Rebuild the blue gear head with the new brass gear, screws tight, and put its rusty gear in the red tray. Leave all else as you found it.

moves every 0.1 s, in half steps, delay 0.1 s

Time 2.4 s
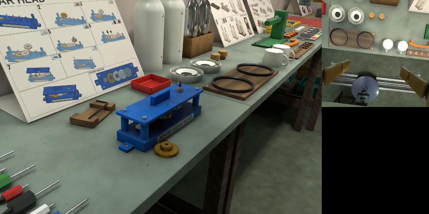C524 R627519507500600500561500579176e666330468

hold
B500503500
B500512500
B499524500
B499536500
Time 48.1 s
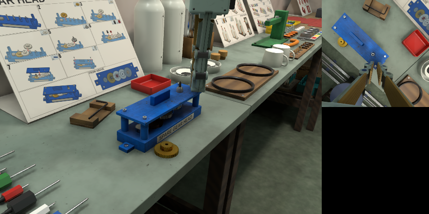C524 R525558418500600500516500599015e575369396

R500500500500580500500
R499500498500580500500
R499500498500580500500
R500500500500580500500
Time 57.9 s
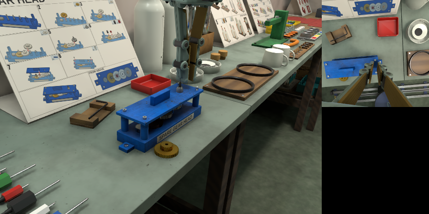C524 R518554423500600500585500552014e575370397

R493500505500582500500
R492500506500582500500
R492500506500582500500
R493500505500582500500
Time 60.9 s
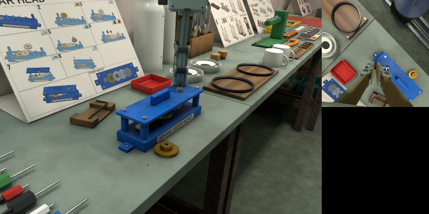C524 R515558426500600500517500401007e573375399

R500500500500422500500
R500500500500422500500
R500500500500420500500
R500500500500420500500
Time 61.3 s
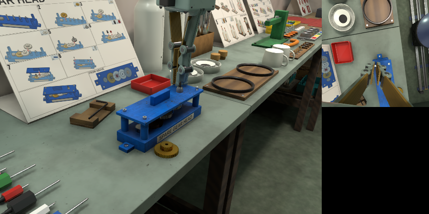C524 R515558426500600500570500428007e573375399

R500500500500422500500
R500500500500420500500
R500500500500420500500
R500500500500420500500
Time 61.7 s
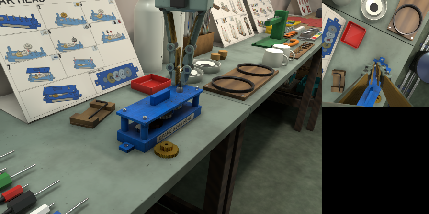C524 R515558426500600500598500481007e573375399

R500500500500420500500
R500500500500422500500
R500500500500422500500
R500500500500420500500
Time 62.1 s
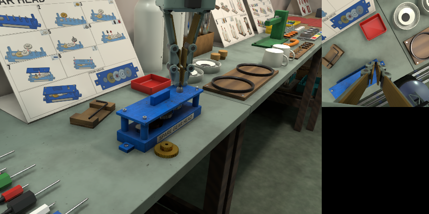C524 R515558426500600500592500540007e573375399

R500500500500420500500
R500500500500420500500
R500500500500420500500
R500500500500420500500
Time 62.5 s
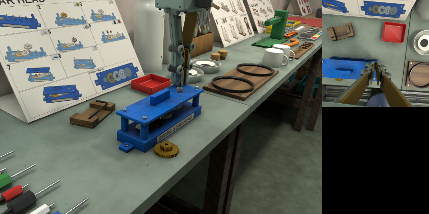C524 R515558426500600500552500585007e573375398

R500500500500422500500
R500500500500420500500
R500500500500420500500
R500500500500420500500
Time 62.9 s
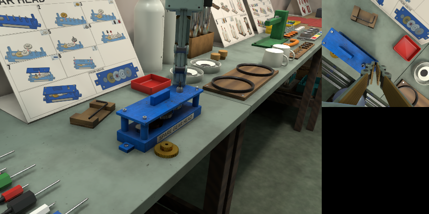C524 R515558426500600500494500600007e573375398

R500500500500422500500
R500500500500422500500
R500502500500420500500
R500502500500420500500
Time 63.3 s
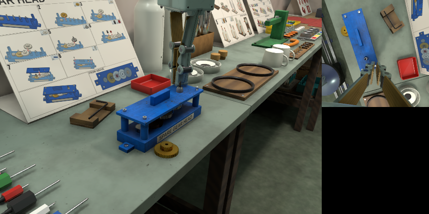C524 R515558426500600500439500579007e573375398

R500502500500422500500
R500502500500422500500
R500502500500420500500
R500502500500420500500
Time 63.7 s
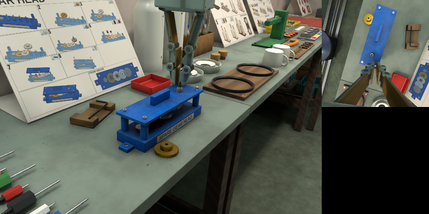C524 R515558426500600500405500530007e573375398

R500502500500420500500
R500502500499422498500
R500502500499422498500
R500502500500420500500
